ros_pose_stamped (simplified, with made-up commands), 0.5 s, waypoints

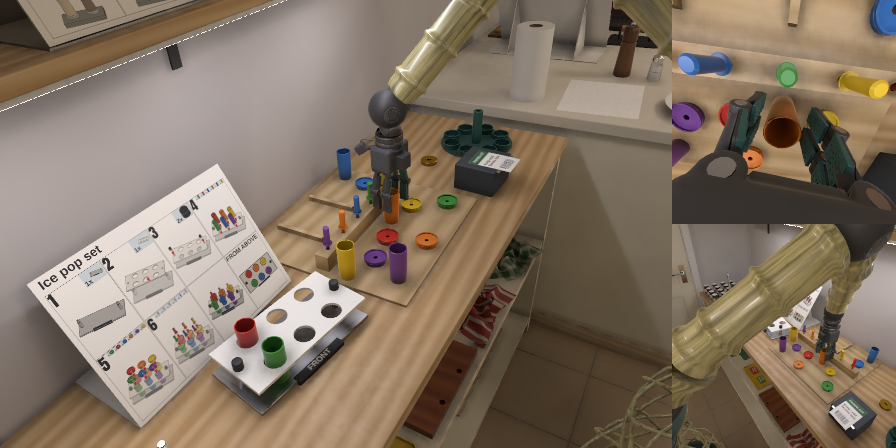R 737 -326 936, 0 0 -100, -39 -92 0, 56. Base. Camera 492 711 1616, 29 -76 -58, -95 -30 -8
pose: {position: {x: 0.7372, y: -0.3260, z: 0.9359}, orientation: {x: 0.979, y: -0.202, z: -0.001, w: 0.001}}
gripper: {position: 0.0561}
base: {forward: 0.0000, left: 0.0000, turn_left: 0.000}

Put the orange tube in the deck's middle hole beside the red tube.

pose: {position: {x: 0.7371, y: -0.3261, z: 0.9362}, orientation: {x: 0.979, y: -0.202, z: 0.005, w: 0.002}}
gripper: {position: 0.0001}
